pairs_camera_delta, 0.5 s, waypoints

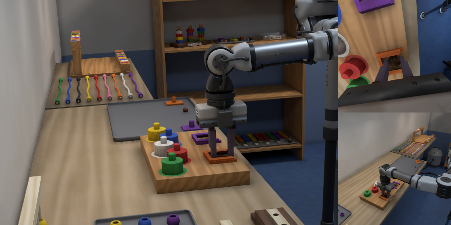R 125 97 1329, 5 97 25, 99 -9 14, 30. Base. Camera 481, -5 -97 -25

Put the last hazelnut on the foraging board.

position x=-3 y=-31 z=+6 rotation rx=-0.1 ry=-2.1 rz=-0.5 | base forward=+0 left=+0 turn_left=+0.0
